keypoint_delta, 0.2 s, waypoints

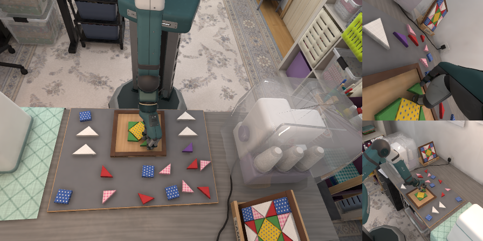R -22 744 378, -27 95 -14, 46 0 -89, 16, tips 15 25 124, 15 67 126, 7 44 69. Base. Camera 782, 12 83 54, 99 -14 0

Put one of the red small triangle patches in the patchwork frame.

R501501500496498504500498496t500499500i500501500m500500502 B500500500
